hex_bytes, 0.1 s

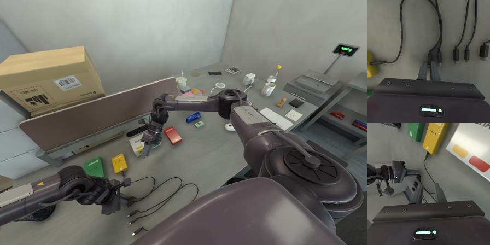R -190 559 295, -37 69 -62, 21 71 67, 29. L -272 652 119, 13 99 5, 34 0 -94, 8. Base. Camera 666, 0 74 68, 100 0 0

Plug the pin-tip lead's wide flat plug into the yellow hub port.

800800800800800800BBC8217F177188D8228A8FFF800800800
